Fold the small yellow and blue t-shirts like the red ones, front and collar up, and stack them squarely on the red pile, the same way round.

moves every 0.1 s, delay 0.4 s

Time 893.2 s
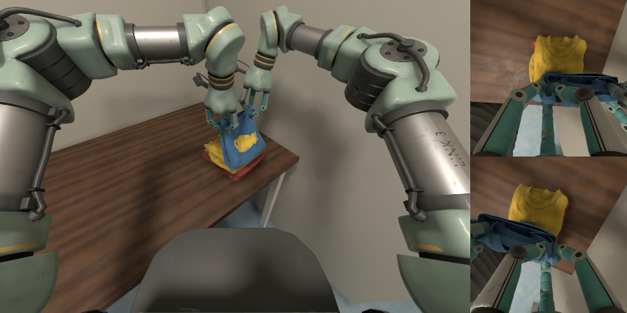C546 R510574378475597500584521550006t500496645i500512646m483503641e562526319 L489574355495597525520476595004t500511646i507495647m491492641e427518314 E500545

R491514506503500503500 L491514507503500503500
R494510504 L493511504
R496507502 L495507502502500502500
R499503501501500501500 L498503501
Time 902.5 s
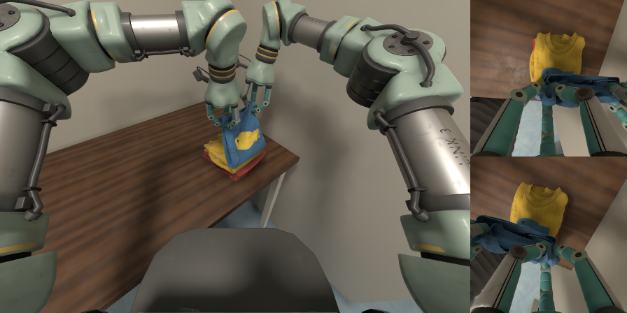C546 R515567375479598497585520549006t500496645i499512646m483503641e563520316 L493567352499598521519479596004t500511646i507496647m491492641e429514312 E500545

R503497496
hold
hold
hold
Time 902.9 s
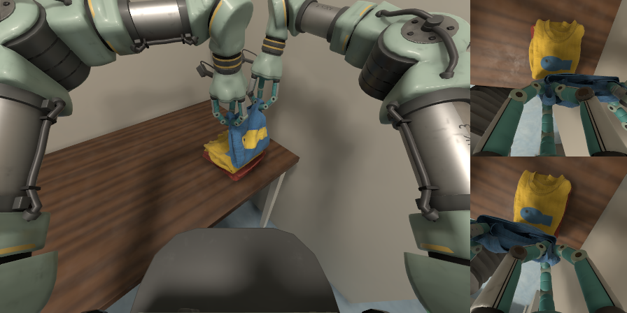C545 R519563372483598494586518548006t500496645i499512646m483503641e564517315 L497563348502598518518482597004t500511646i507496647m491492641e431513312 E500545

hold
R500502498 L500502499
R499506498 L499506499
R498512499501500501500 L498512500
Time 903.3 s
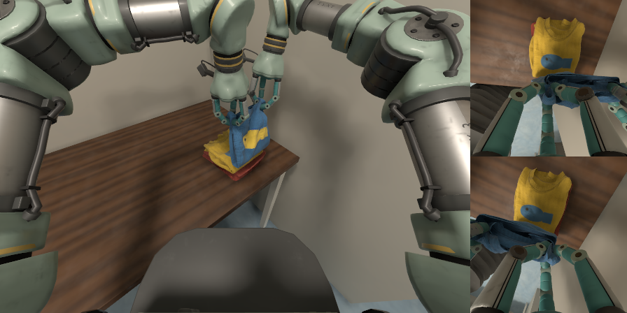C546 R519563371483598493586518548006t500496645i499512646m483503641e565517315 L498563348503598518518482597004t500511646i507496647m491492641e431513312 E500545

R497515501 L497515501501500501500
R495517504502500502500 L495517503502500502500
R493517506503500503500 L492516505503500504500
R490515508504500504500 L488515508504500504500
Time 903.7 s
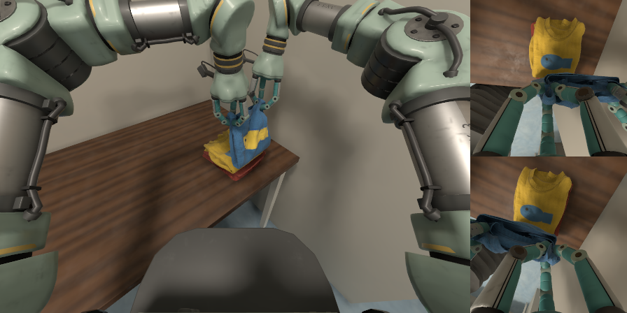C545 R519565371483598494586518548006t500496645i499512646m483503641e566518315 L498565348503598518518482597004t500511646i507496647m491492641e430514313 E500545

R488514509504500504500 L487514509504500504500
R487513510503500504500 L486514510503500503500
R487514510503500503500 L486514510503500503500
R487514510503500503500 L487514510503500503500
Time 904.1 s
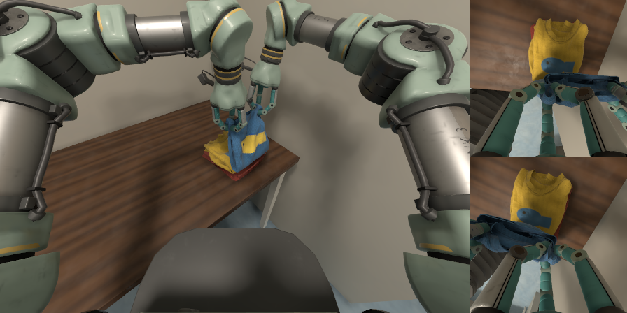C546 R517570373481598495585519549006t500496645i499512646m483503641e567521316 L496570349500598520518481596004t500511646i507496647m491492641e430516313 E500545

R488516509504501503500 L488515510503500504500
R489516508504501504500 L489516509503500504500
R490516508504500504500 L489516508503500504500
R491514507503500504500 L490515507503500503500
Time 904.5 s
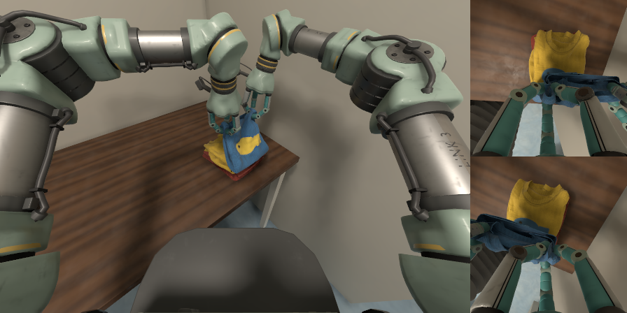C546 R512576377476597500584521550006t500496645i499512646m483503641e565526318 L491576353496597524519477595004t500511646i507496647m491492641e427519314 E500545

R492513506 L491512506503500503500
R494510504502500502500 L493509504
R496506502 L495506502
R499503500 L497503500501500501500
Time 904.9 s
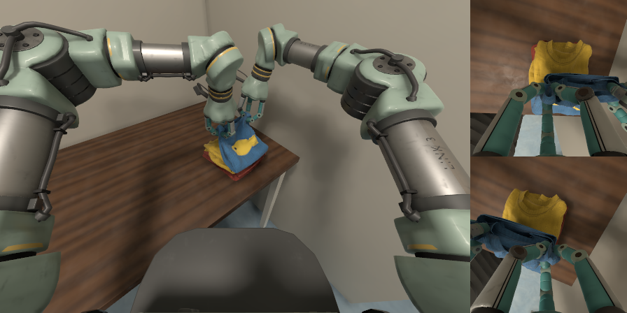C546 R508582381472596504584523550006t500496645i499512646m483503641e564531320 L487582357492596527520475595004t500511646i507496647m491492641e427521315 E500545

L499501499
hold
hold
hold
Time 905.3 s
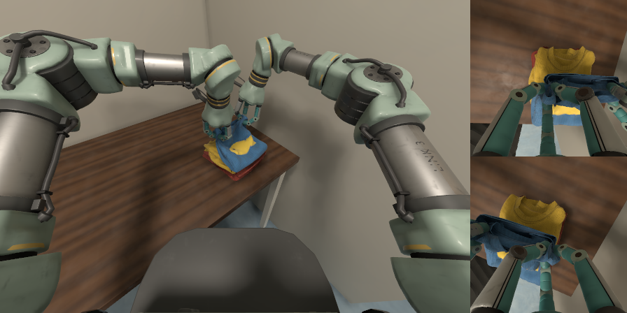C546 R506585383470595505583523551006t500496645i499512646m483503641e564534321 L485585359490595529521473594004t500511646i507496647m491492641e426523315 E500545

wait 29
R499501499 L498501500
R497504501501500501500 L497504501
R495508502 L495508503501500501500
R494511503502500502500 L494511503502500502500
R494514503 L493514504
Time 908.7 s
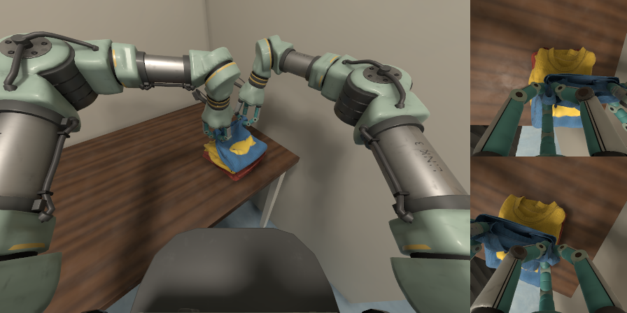C546 R506586383470595505583523551006t500496645i499512646m483503641e563534321 L485586359489595530521473594004t500511646i507496647m491492641e426523315 E500545

R494516504502500502500 L493516504502500502500
R495517504 L493517503
R496518504502500501500 L494517503
R497516502501500501500 L495516502501500501500
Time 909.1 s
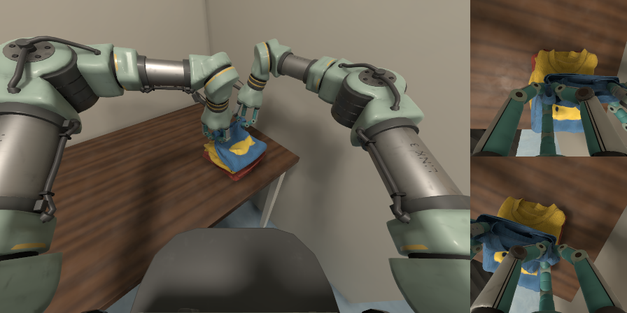C546 R505588384469595506583524551006t500496645i499512645m483503641e563536321 L483588360488594531521472594004t500511646i507496647m491492641e426524316 E500545

R497514502 L496514501
R498510501501501501500 L497511500501500501500
R499507500 L498507499
hold
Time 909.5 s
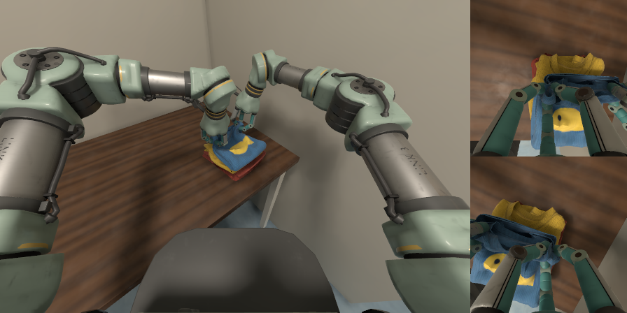C546 R502595386467594508582524552006t500496645i499512645m483503641e562541322 L481595362487594532522471593004t500511646i507496647m491492641e424528317 E500545

hold
hold
hold
hold
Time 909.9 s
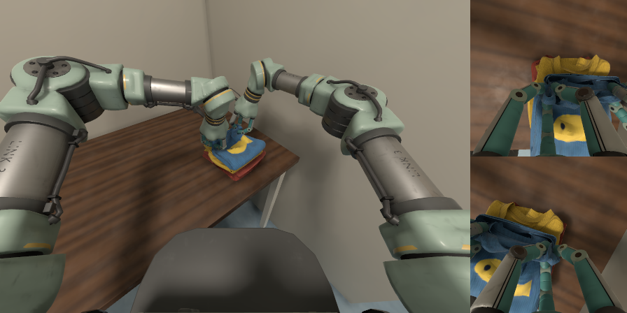C546 R502599387466594509582525551006t500496645i499512645m483503641e561543322 L480599363486593533522470593004t500511646i507496647m491492641e424530317 E500545

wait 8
R501499500t500527480i472472467m526492484 L499499498t500472481i465521465m522515482
R501499501t500510491i488482484m515498494 L498499498t500487491i481511482m510508493
R501499502t500484500i514497498m498508503 L497499498t500510499i507496497m491497503
R501498503t500473501i528506501m489514505 L495498498t500521501i521488500m481492506
R500497504501500500500t500473501i531508502m487516506 L494498498t500522502i523486501m479490506
R499497504502499500500t500482501i521508502m488510504 L493497498t500516501m482491504
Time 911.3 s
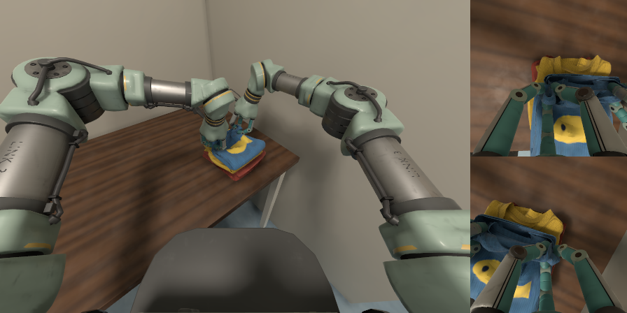C546 R501599387466594509582525551007t500495645i499512645m483502641e561544323 L480599363486593533522470593005t500511646i507496647m491492641e424531318 E500545

R499496504t500495501i508503501m495503502 L493496497t500505500i507496500m487493501
R500496504503500499500m499500500 L493496497t500499500i501500500m491495501
R500495505503500499500t500504499i495497499m506496498 L493495497i499501500
R500493506503500499500t500509497i487493496m514492495 L493493497m498498500
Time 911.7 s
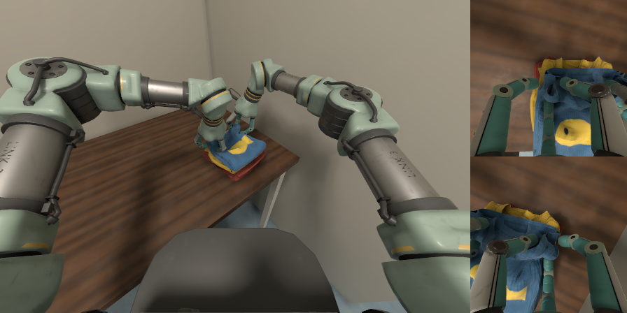C546 R502599389466594510582525551046t500468646i526515646m473516646e559544323 L478599362486593533522470593045t500532647i526485647m474485646e423530317 E500545

R499490506504500499500t500501500i499500500m499500500 L492490497i499500500m501499500
R500486506505500498500t500498501i504502501 L492486498m503500500
R500479505506500498500i506504502m493504502 L493479498m505502500
R500475504506500498500 L494475498m506503499
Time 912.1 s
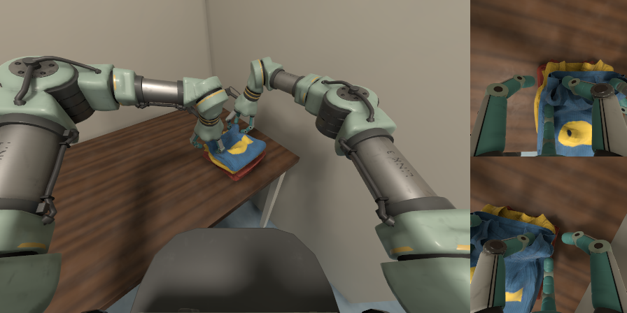C546 R501598392467593513582522553042t500469646i525514645m476514645e557543323 L475598362486593533522470593056t500533647i529484647m464480647e420529316 E500545

R500479501t500499500 L496479498
L498488498
Lm501501500
hold
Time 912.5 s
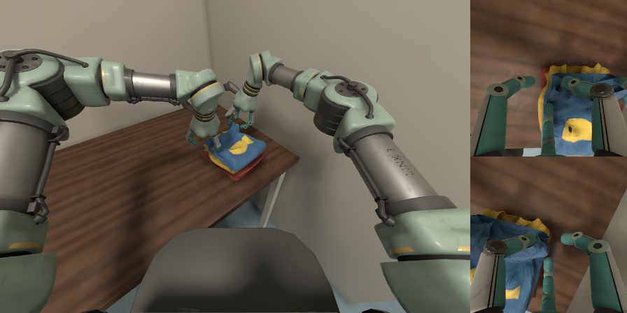C546 R501592395469593518583517554049t500468646i528516646m472516646e556540322 L473592361486593533522470593052t500533647i529483646m469481647e417526314 E500545

hold
hold
hold
R501498497
hold
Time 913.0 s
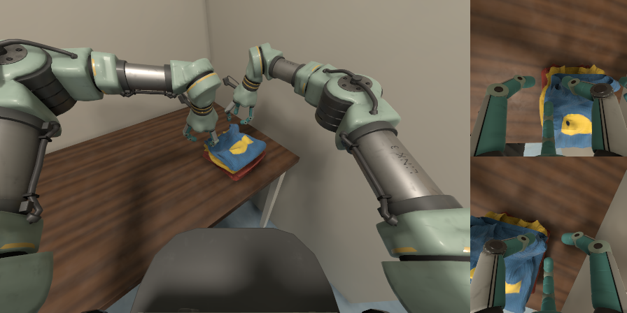C546 R501589395469593520583516554050t500467646i528517646m472516646e555538322 L472589361486593533522470593050t500533647i529483646m471483647e417524313 E500545

R501499497
R501499497
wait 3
R501498495500501500500t500508500i493496500m507496500 L504497496500499499500t500492500i493504500m507504500
R502496491499501501500t500512500i490494500m510494500 L507496493499497498500t500488500i490506500m510506500
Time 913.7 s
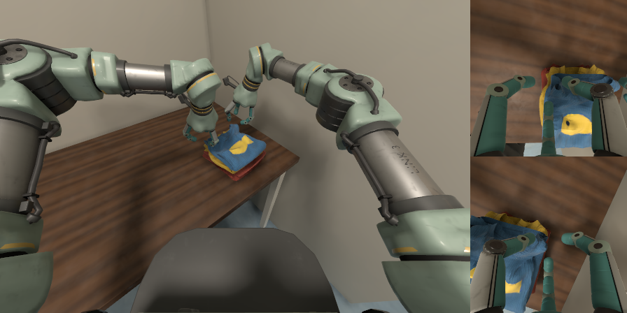C546 R501589395469593520583516554050t500467646i528517646m472516646e556538322 L472589361486593533522470593050t500533647i529483646m471483647e417524313 E500545

R503495486499502501500t500511500i490494500m510494500 L512495489499496496500t500489500i490506500m510506500
R505495483498502501500t500508497i490494496m510494496 L516495486498495495500t500492497i490506496m510506496
R505495480497503500500t500502500i498498500m502499500 L520495483498494494500t500498500i498501500m502501500
R505496479497503500500t500507497i491494496m509495496 L522496482497493494500t500493498i492505497m508505497
R504497479497503500500t500515493i482489489m518490489 L523497483497493493500t500485494i483510491m517510491
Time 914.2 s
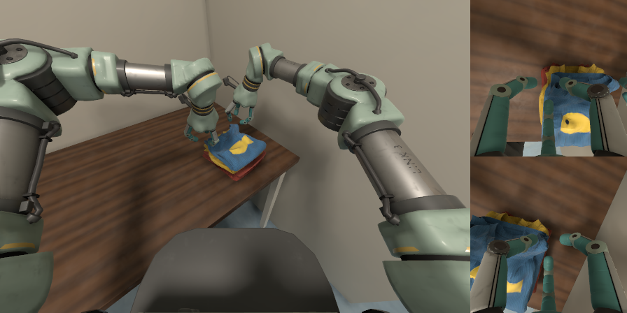C546 R502589393469593519583517553033t500476647i521513647m479512647e559537322 L473589360487594532520470593034t500524647i522487647m478487647e418524313 E500545

R504498480497503501500t500501500i498499500m502499500 L524499484496493493500t500499500i498501500m502501500
R504499482t500493504i509505505m492505505 L525501485497494493500t500507503i507496504m493496504
R504501483498501500500 L525503486497495493500
R504503485 L526506488497495493500
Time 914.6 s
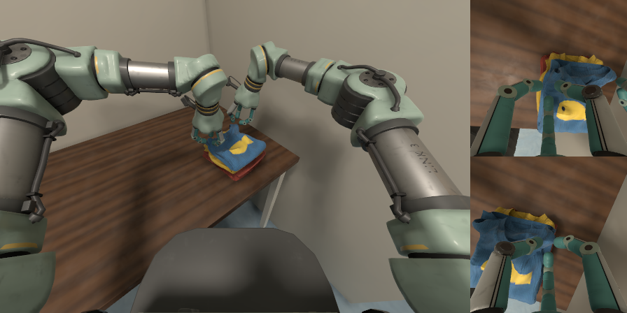C546 R503588387469593518585518550014t500484644i512507644m487507644e566535321 L480588355491595529511472595016t500516645i514492644m486492644e420525315 E500545

R503505486i502502501 L525508490497496493500
R503506488 L522509492497496494500
R502506490499500499500 L519508494498497494500
R502505492m499500500 L514507495
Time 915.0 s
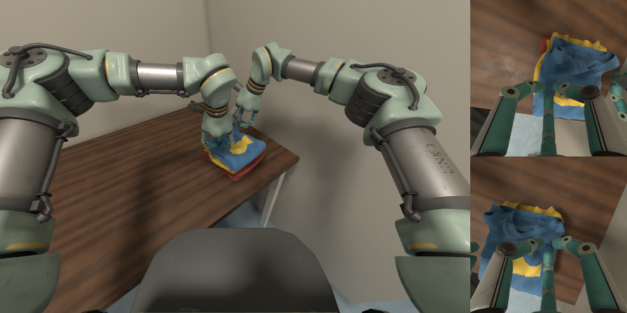C546 R504588381469594516586520547021t500481646i516509646m485509646e571534320 L489589350497597525502475597021t500519646i516491646m484491646e424527317 E500545

R501503494 L510505496499499497500
L506502497
hold
hold
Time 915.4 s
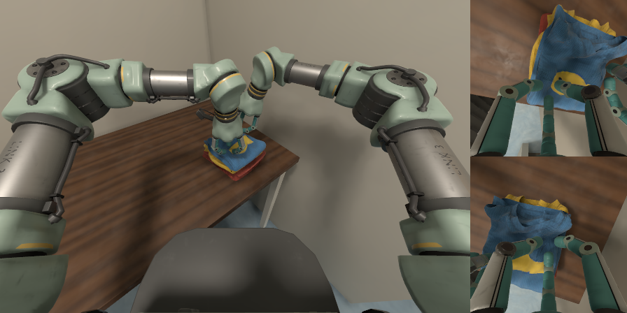C546 R505591378470594515586520547023t500480647i517510647m483510646e574535319 L496592347503598522496479598023t500520647i517491647m483490647e427532319 E500545

hold
hold
hold
R499499499 L499499499
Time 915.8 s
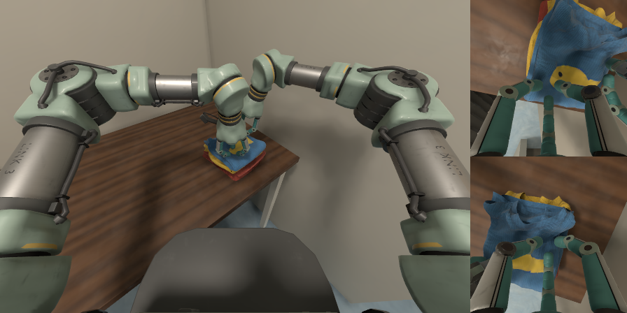C546 R505591377470594515586520547024t500480647i517510647m483510646e574535319 L499593347504598521495479598023t500520647i517491647m483490647e428533319 E500545

R499499500
L498499499
L499499499
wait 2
R500501499 L500502499
R500504499 L500506499e501512503
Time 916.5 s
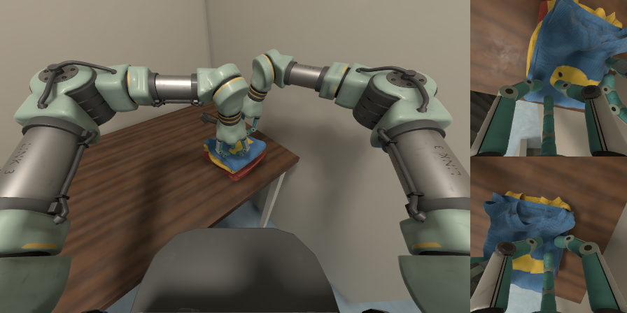C546 R505591377470594515586520547024t500480647i517510647m483510646e574535319 L498593347504598521495479598023t500520647i517491647m483490647e427533319 E500545

R500509499 L500511499e500514503
R500512498 L500515500
R500513498 L500516500
R500511498 L501515500
R500509499 L501512499
R500506499 L501509499
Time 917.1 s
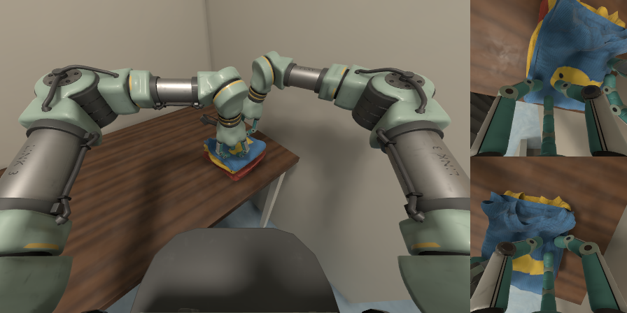C545 R505593377470594515586520547024t500480647i517510647m483510646e574536320 L498595347504598521495479598023t500520647i517491647m483490647e427535320 E500545

R500503499 Li501499500
hold
hold
hold
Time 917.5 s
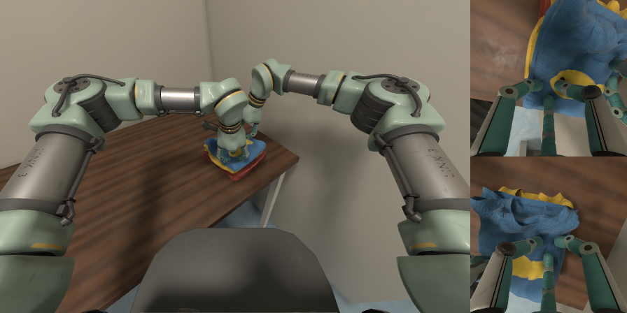C546 R505598377470594515586520547023t500480647i517510647m483510646e574539320 L498601347504598521495479598023t500520647i517491646m483490647e428539320 E500545

Rm500501501
Lt500501500
Li501499501m499499500
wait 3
Rm499500500
hold
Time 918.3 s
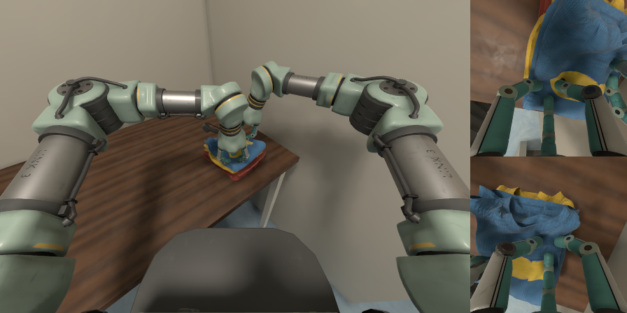C545 R505598377470594515586520547024t500480647i517510647m483510647e574539320 L499602347504598521495479598024t500520647i517490647m483490647e428540321 E500545

hold
Rm499501500
Lm499499501
hold
hold
Lt500500501
hold
Lm499500500
hold
Lt500500499
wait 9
L499501499
L499502499
L499504499i501499500
L500504499
hold
Rm499500500
Li502499501
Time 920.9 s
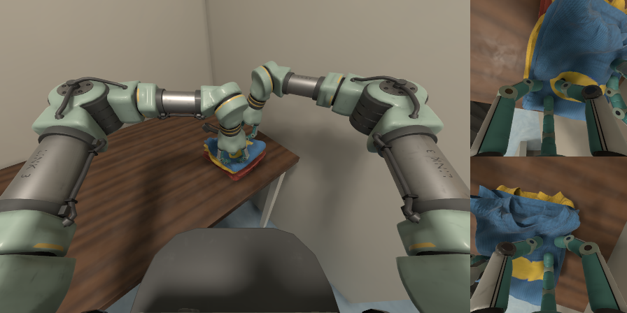C545 R505598377470594515586520547024t500480647i517510647m483510647e574539320 L498602347504598521495479598024t500520646i517490647m483490647e427540321 E500545

hold
Lm499499501
Rm500500501
hold
Lt500500501
R499499501 Li502498502
R497500503501500501500m500501500
R495500505
R494500507502500502500 Lm499499501
R494499508502500502500
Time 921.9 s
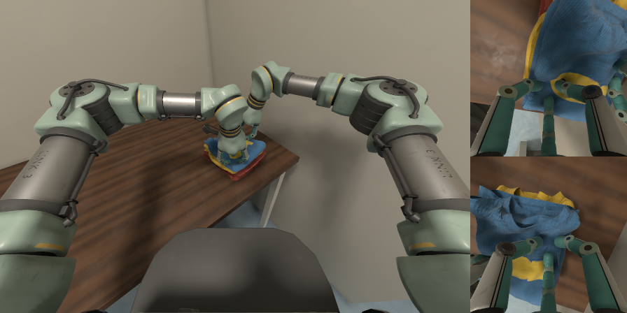C545 R505598377470594515586520547023t500480647i517510647m483510647e574539320 L499603347505598521495479598024t500520647i517490646m483490647e427541321 E500545

R493500509502500502500
R492500510502500502500
R492500510502500502500 Lt500500499
R492500510502500502500
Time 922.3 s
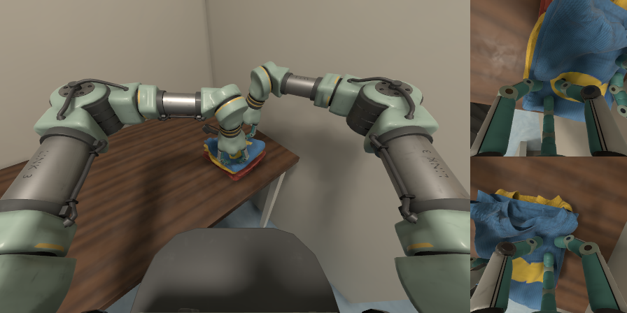C545 R504599380469594516586520547024t500480647i517510647m483510647e572541321 L499603347505598521495479598024t500520647i517490647m483490647e427541321 E500545

R492500510502500502500m500500499
R493500509502500502500
R494499507
R496499505502500501500
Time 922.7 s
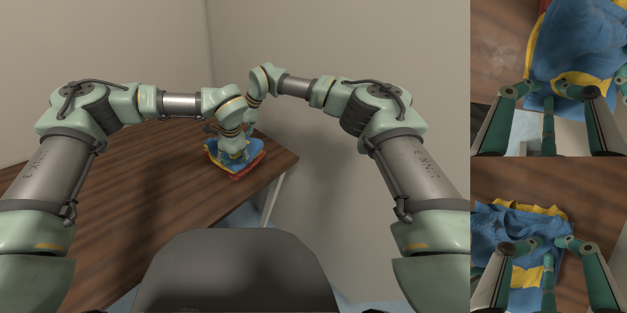C545 R501599383467593518585521548024t500480647i517510647m482510647e569542322 L499603347505598521495479598024t500520647i517490647m483490647e428541321 E500545

R497499503 Li502499500m499498500
hold
R499499500m501500500
hold
